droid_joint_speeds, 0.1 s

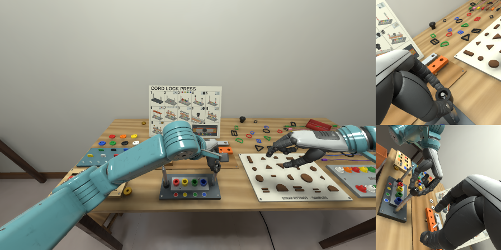R joints 38 88 -21 118 133 -51 -52, 441 -270 202, 15 35 -93, 37 85 38, 26, tips 15 19 124, 15 75 125, 6 44 74. L joints 71 8 -60 111 39 -88 69, 468 -99 137, -13 -35 -93, -94 33 1, 9, tips 15 -29 124, 16 -62 125, 6 -44 63. Torso joints 210. Base. Head 0 35. Camera 198 0 500, 81 0 -58, 0 -100 0

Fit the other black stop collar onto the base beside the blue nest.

[0.00, 0.00, 0.00, 0.00, 0.00, 0.00, 0.00, 0.73, 0.000, 0.000, 0.000, 0.000, 0.000, 0.000, 0.000, 0.000, 0.000, -0.26, 0.08, -0.17, -0.07, -0.25, 0.29, -0.06, 1.00, 0.000, 0.000, 0.000, 0.000, 0.000, 0.000, 0.000, 0.000, 0.000, 0.000, 0.000, 0.000, 0.00, 0.00, 0.00]
